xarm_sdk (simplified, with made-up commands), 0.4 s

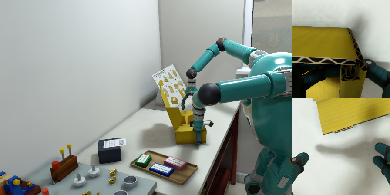R 434 -340 56, -1 8 -100, 99 -11 -2, 105, tips 0 -62 145, 12 61 146, -12 60 146. L 404 74 -2, 7 -1 -100, -12 99 -2, 3, tips 0 15 127, 12 -6 125, -12 -5 127. Base. Camera 394 1382 693, 20 -93 -30, -98 -18 -7
right.set_servo_cartesian([434.4, -340.0, 55.7, -179.1, -4.2, 83.4])
right.set_gripper_position(707)
right.move_thumb(0.0, -61.6, 145.3)
right.move_index(11.5, 60.6, 146.3)
right.move_middle(-11.5, 60.0, 146.3)
left.set_servo_cartesian([404.4, 74.1, -2.4, -179.1, 3.9, -172.8])
left.set_gripper_position(22)
left.move_thumb(0.0, 14.5, 127.2)
left.move_index(11.5, -6.2, 124.8)
left.move_middle(-11.5, -5.4, 126.8)
base.move(0.0, 0.0, 0.0)

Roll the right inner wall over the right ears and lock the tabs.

right.set_servo_cartesian([434.7, -332.7, 21.1, -177.0, -9.2, 84.6])
right.set_gripper_position(708)
right.move_thumb(0.0, -62.0, 145.2)
right.move_index(11.5, 61.0, 146.2)
right.move_middle(-11.5, 60.4, 146.2)
left.set_servo_cartesian([400.3, 75.9, -19.2, -179.8, 4.5, -172.9])
left.set_gripper_position(0)
left.move_thumb(0.0, -0.1, 120.6)
left.move_index(11.5, 2.3, 124.4)
left.move_middle(-11.5, 3.4, 123.9)
